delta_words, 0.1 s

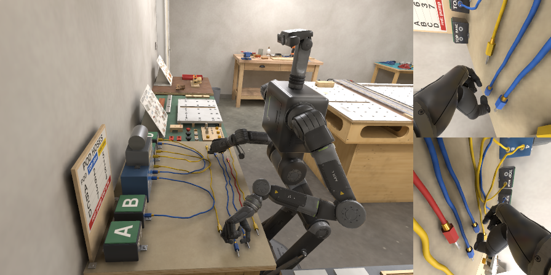R 88 763 1387, -17 72 68, -96 5 -29, 13, tips 17 27 106, 17 67 108, 7 44 74, -10 40 66, -22 39 60. L 144 763 703, 6 72 -69, 100 0 9, 13, tips 17 -27 106, 17 -66 108, 6 -44 74, -10 -40 66, -22 -39 59. Base. Camera 784, 2 43 90, 100 -5 0

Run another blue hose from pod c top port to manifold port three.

R down 15 cw 1 open 1t500499500i500500500m500500500r500500499l501500499 L left 5 down 13 near 1 cw 1 close 1t500500500i500500500m500500500r500500500l500500500 B500500500
